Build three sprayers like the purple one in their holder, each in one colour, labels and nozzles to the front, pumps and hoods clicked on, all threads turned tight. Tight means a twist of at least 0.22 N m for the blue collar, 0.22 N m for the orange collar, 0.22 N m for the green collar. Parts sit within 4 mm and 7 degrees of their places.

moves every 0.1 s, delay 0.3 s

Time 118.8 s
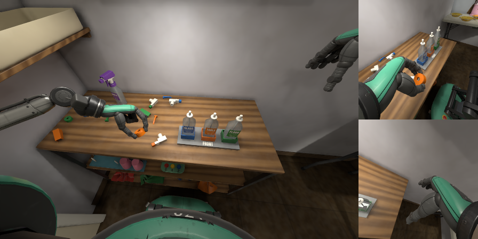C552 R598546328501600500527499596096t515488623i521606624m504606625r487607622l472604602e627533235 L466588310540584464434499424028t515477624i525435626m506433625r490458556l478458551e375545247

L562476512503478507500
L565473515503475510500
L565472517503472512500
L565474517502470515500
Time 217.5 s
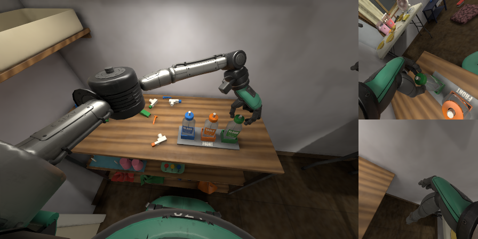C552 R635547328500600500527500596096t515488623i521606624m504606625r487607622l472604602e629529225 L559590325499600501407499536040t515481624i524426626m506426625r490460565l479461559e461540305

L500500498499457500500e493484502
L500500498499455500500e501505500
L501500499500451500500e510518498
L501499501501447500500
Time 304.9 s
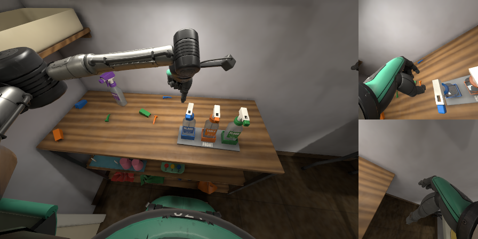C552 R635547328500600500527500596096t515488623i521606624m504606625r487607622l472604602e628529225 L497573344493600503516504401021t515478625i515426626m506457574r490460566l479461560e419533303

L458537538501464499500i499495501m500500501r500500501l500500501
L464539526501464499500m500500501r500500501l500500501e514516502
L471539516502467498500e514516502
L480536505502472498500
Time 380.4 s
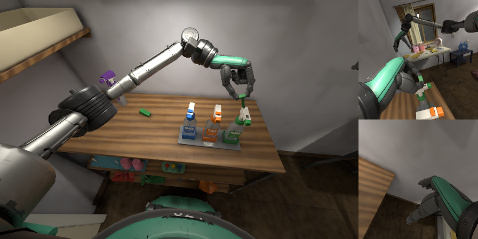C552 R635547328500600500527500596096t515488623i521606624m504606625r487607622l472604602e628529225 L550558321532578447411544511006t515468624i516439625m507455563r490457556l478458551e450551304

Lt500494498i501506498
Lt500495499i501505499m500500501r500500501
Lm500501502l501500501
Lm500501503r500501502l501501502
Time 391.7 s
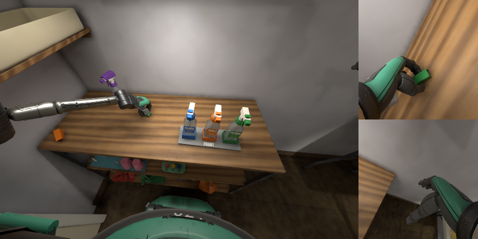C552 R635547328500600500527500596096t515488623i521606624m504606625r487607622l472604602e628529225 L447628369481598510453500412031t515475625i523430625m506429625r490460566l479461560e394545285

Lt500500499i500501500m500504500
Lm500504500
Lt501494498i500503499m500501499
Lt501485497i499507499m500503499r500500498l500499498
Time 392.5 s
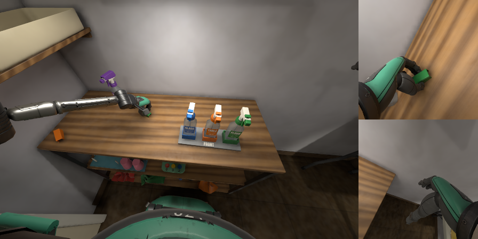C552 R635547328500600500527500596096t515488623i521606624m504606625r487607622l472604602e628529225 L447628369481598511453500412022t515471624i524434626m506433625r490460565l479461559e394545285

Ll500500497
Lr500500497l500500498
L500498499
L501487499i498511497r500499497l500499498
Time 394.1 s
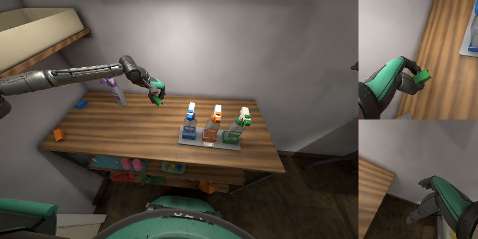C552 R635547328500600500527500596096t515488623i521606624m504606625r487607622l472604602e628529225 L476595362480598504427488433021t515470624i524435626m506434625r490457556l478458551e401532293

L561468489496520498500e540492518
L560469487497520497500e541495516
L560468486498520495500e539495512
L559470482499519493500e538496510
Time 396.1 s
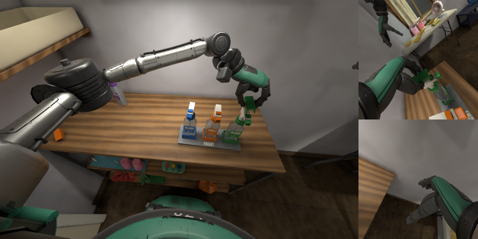C552 R635546328500600500527500596096t515488623i521606624m504606625r487607622l472604602e628529225 L558569324525597496405525519021t515470624i524435626m506434625r490457556l478458551e445539307

L498510499499498498500
L500507500
L502504499
L504501499500500502500
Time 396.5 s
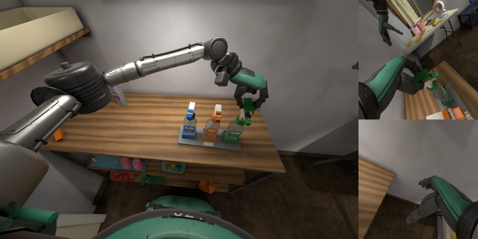C552 R635546328500600500527500596096t515488623i521606624m504606625r487607622l472604602e628529225 L558571324526596496405527517021t515470624i524435626m506434625r490457556l478458551e444540307

L507500498502500510500
L508501498504501518500i498512496m499509496e529471501
L506502499504500518500
L503503499503500512500
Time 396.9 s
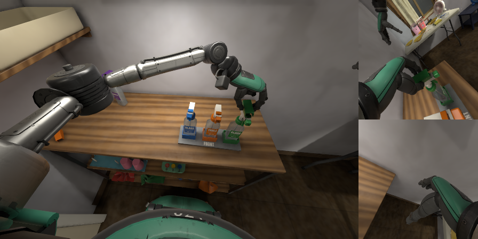C552 R635546327500600500527500596096t515488623i521606624m504606625r487607622l472604602e629529225 L559573324522598497404522517021t515470624i524435626m506434625r490457556l478458551e447539307

L500505499501500506500
L498505500
L498505500
L499505499
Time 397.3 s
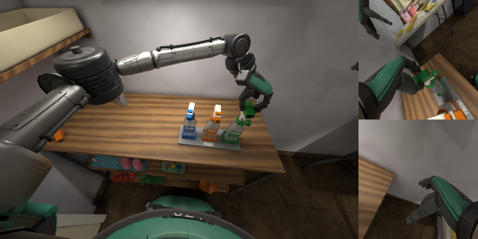C552 R635547328500600500527500596096t515488623i521606624m504606625r487607622l472604602e628529225 L560575324503600500402503518021t515470624i524435625m506434624r490457556l478458551e455532307

hold
hold
hold
hold
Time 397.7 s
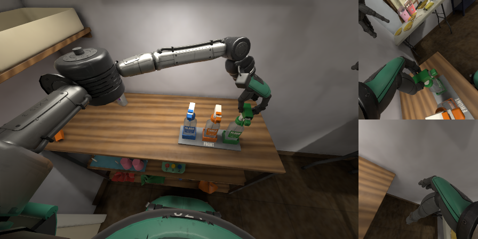C552 R635547328500600500527500596096t515488623i521606624m504606625r487607622l472604602e628529225 L560577323503600500402503518021t515470624i524435625m506434624r490457556l478458551e455533307

L500501500t503471489i498517494m500513495r500500501l500500501
L500503500t504462482i497522491m500517492
L500506500t505461482m500518492
L500507500t505461481i497522491r500500499
L499510500l501500499
L499513500
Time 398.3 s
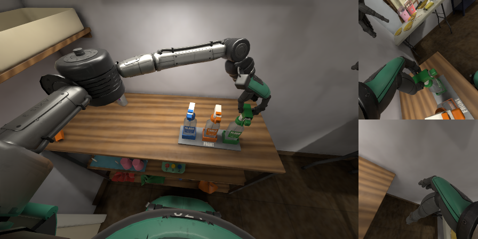C552 R635547328500600500527500596096t515488623i521606624m504606625r487607622l472604602e628529225 L560577323503600500402503518020t515470624i524435625m507435624r490457557l478458551e455534307

L499516500
L500518500t505460480i496521492
hold
hold
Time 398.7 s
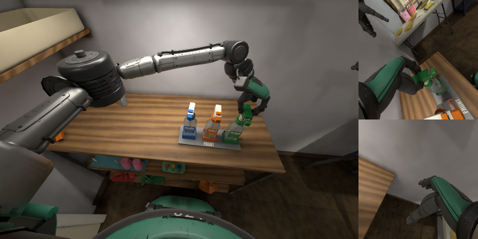C552 R635547328500600500527500596096t515488623i521606624m504606625r487607622l472604602e629529225 L560578324504600501402504517019t515469624i525436625m508434624r490457556l478458551e455535307

hold
L499512501t505463483i496519493m498516493
L499507500t504468487i497516495m498514495
L499503500t504471488i497515495m498513495
L499499500t504474490i498514496m499512496
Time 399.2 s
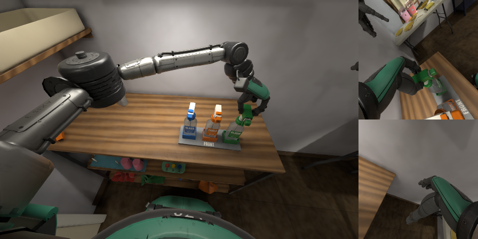C551 R635547328500600500527500596096t515488623i521606624m504606625r487607622l472604602e629529226 L560578324504600501402504517019t514469624i525436625m508434624r490457556l478458551e455535307

L499497500t503478493i498512497m499510497
L500495500t503480494i498511497m499509497
L500495500
hold
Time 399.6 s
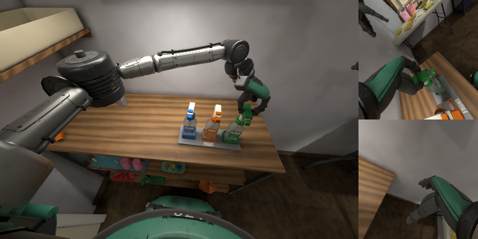C552 R635547328500600500527500596096t515488623i521606624m504606625r487607622l472604602e628529225 L559578323503600500402503518020t514470624i524435625m506434625r490457556l478458551e455534307

hold
hold
L500502500500497500500t504466485i498518493m500515493r500500501l500500501e496496500
L500503500500494500500t504467486i498517494
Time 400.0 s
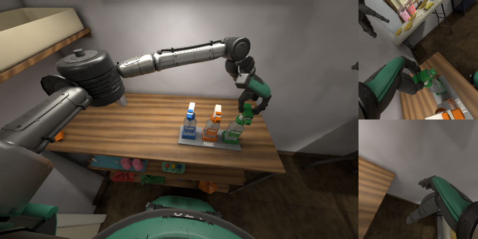C552 R635547328500600500527500596096t515488623i521606624m504606625r487607622l472604602e628529225 L560576323503600500402503518021t514470624i524435626m506434625r490457556l478458551e455534307

L500502499500494499500t501488497i499506499m500505499
Lt500501500i499499500m499499500r500500499l500500499
Lt500502500i499498500m499498500
Lt500502500i500498500m499498500
Lt501502500i500497500m500498500
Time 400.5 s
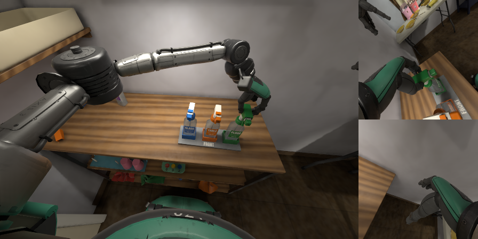C552 R635547328500600500527500596096t515488623i521606624m504606625r487607622l472604602e628529225 L560577323504600500401504511021t514470624i524435626m506433625r490457557l478458551e453533307

L500500500t501506500i500495500m500495500r500500502l501500501
Lt501509500i500492500m500491500r500501504l501501503
Lm500494500r500502508l501502506
Lm501498500l500501504
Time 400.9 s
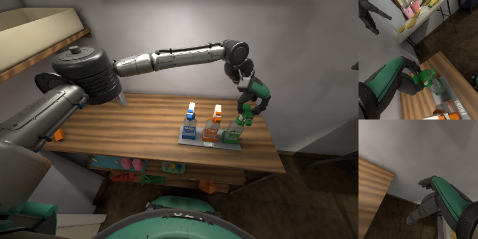C552 R635547328500600500527500596096t515488623i521606624m504606625r487607622l472604602e628529225 L560577323504600500401504511026t514473624i524432626m505431625r490458555l478458550e453533307

Ll500501502
Lr500500502l500500502
Lr500500502
hold
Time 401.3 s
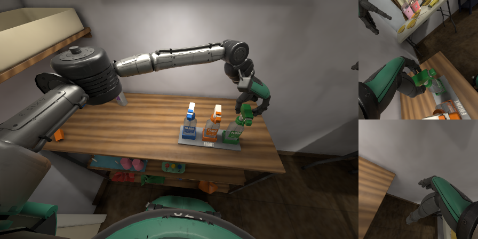C552 R635547328500600500527500596096t515488623i521606624m504606625r487607622l472604602e628529225 L560578323504600500401504511042t515481624i524424626m506424625r490460563l478460556e453533307

Lr500500502l500500502
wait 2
Ll501501501
hold
L499500500500500501500
hold
L499500500
hold
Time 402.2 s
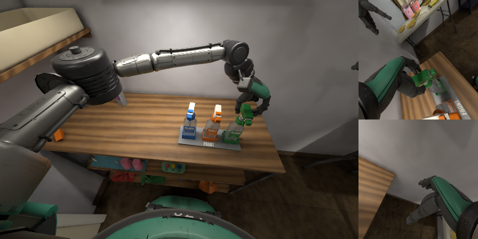C552 R635547328500600500527500596096t515488623i521606624m504606625r487607622l472604602e628529225 L560578323503600500401503511042t515482624i524424626m507425625r490460566l479461559e453533307

hold
L500489500
L500479500
L500474500
L499478499
L499486499
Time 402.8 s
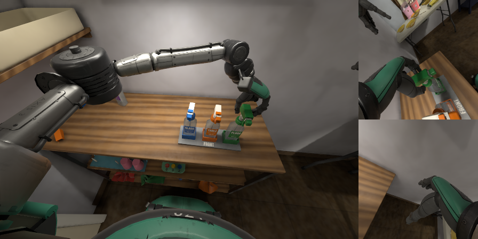C552 R635547328500600500527500596096t515488623i521606624m504606625r487607622l472604602e628529225 L559577323503600500401503511042t515482624i524424626m507425625r490460566l479461559e453532307

hold
hold
hold
Le501505500
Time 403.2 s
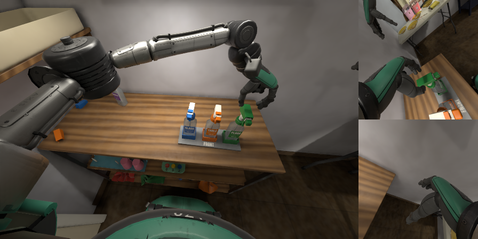C552 R635547328500600500527500596096t515488623i521606624m504606625r487607622l472604602e628529225 L559568323503600500401503511042t515482624i524424626m507425625r490460566l479461559e453529307

Le503517500
L501499499e504528498
Le508532497
Le510532495
L500501499500501500500e511532493
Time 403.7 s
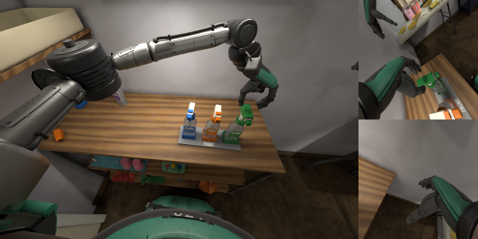C552 R635547328500600500527500596096t515488623i521606624m504606625r487607622l472604602e628529225 L559568323503600500401503511042t515482624i524424626m507425625r490460566l479461559e454535307

Le511525493
hold
hold
L500499500
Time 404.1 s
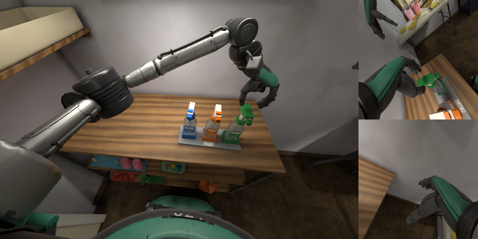C552 R635546328500600500527500596096t515488623i521606624m504606625r487607622l472604602e628529225 L559567323503600500401503512042t515482624i524424626m507425625r490460566l479461559e458547304

hold
hold
L492494501501496497500
L482489502502492492500
L465488504502489487500
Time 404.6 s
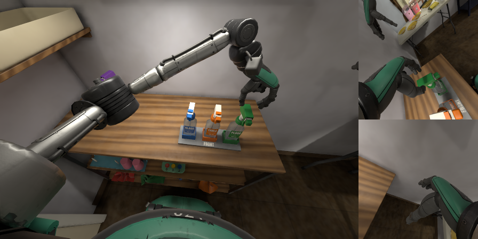C552 R635547328500600500527500596096t515488623i521606624m504606625r487607622l472604602e628529225 L559567323503600500401503512042t515482624i524424626m507425625r490460566l479461559e459547304

L450491505502489484500
L436495506502490482500
L429498505502491482500
L427502505503492483500
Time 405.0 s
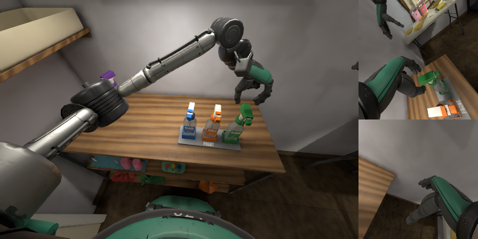C552 R635547328500600500527500596096t515488623i521606624m504606625r487607622l472604602e628529225 L550564325516599504401516501042t515482624i524424626m507425625r490460566l479461559e440554303

L427504504503493485500
L427506504503493487500
L427507504503494489500
L428509505504495490500
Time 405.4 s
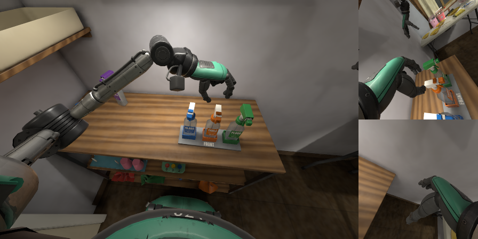C552 R635547328500600500526500596096t515488623i521606624m504606625r487607622l472604602e629529225 L526563327536592511408537491042t515482624i524424626m507425625r490460566l479461559e416563292

L430510505504495491500
L437510504504495494500
L444509504503496496500
L448509504503496497500
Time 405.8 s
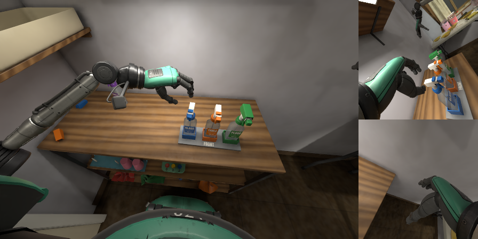C552 R635547328500600500526500596096t515488623i521606624m504606625r487607622l472604602e629529225 L494566328551583521417555486042t515482624i524424626m507425625r490460566l479461559e385561262

L449509504502496497500
L448510503502496498500
L442512503503496499500
L435514503503495500500
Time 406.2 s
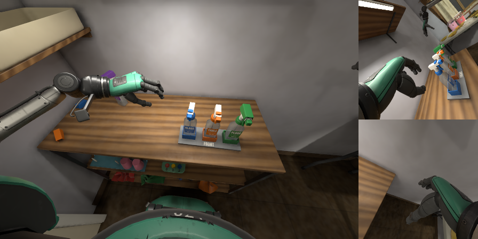C552 R635547328500600500527500596096t515488623i521606624m504606625r487607622l472604602e628529225 L472569329555579528422560484042t515482624i524424626m507425625r490460566l479461559e377555245

L430517503503495501500
L429518502503494502500e509515477
L429520502502494504500e505508482
L430521501502494506500e503503488
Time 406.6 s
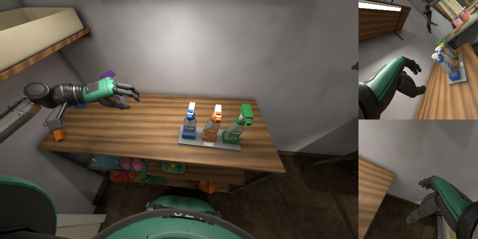C552 R635547328500600500527500596096t515488623i521606624m504606625r487607622l472604602e628529225 L448574330554577535424562482042t515482624i524424626m507425625r490460566l479461559e381565232

L430522501501494507500e501501493
L431522500501493508500e499497496
L431524500500492510500e498496498
L432525500500492511500e497494501
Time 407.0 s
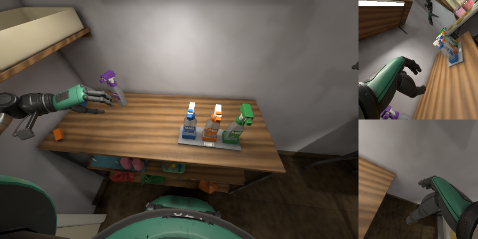C552 R635546328500600500526500596096t515488623i521606624m504606625r487607622l472604602e628529225 L420581331547578542422558478042t515482624i524424626m507425625r490460566l479461559e382567226

L433527499499492512500e496493504
L434529499499492513500e495492505
L435530499498491515500e495492507
L437532498497490516500e495492508
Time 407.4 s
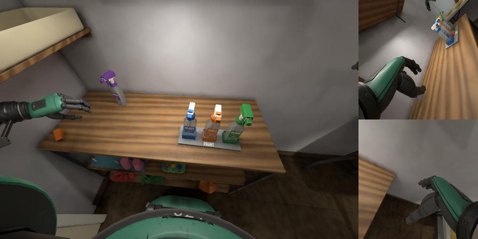C552 R635547328500600500526500596096t515488623i521606624m504606625r487607622l472604602e628529225 L392591331532583546417548470042t515482624i524424626m507425625r490460566l479461559e381565227

L439534498497490517500e495492509
L440538497496489518500e496493510
L446537497496489517500e497495509
L457532498496490516500
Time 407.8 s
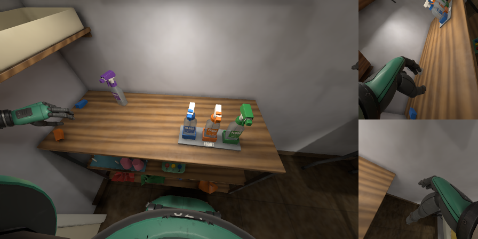C552 R635547328500600500527500596096t515488623i521606624m504606625r487607622l472604602e628529225 L366603331509588546414530459042t515482624i524424626m507425625r490460566l479461559e379561230

L470530498497492513500
L480525499498493510500
L488519498498495507500
hold
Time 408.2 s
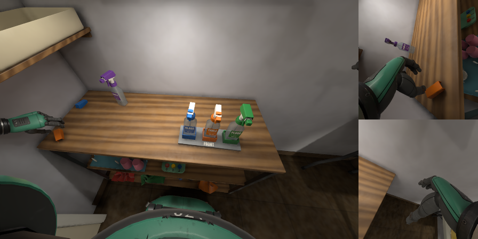C552 R635546328500600500527500596096t515488623i521606624m504606625r487607622l472604602e629529225 L346616330483590540416508446042t515482624i524424626m507425625r490460566l479461559e378560234

L499502499
hold
hold
L500507501
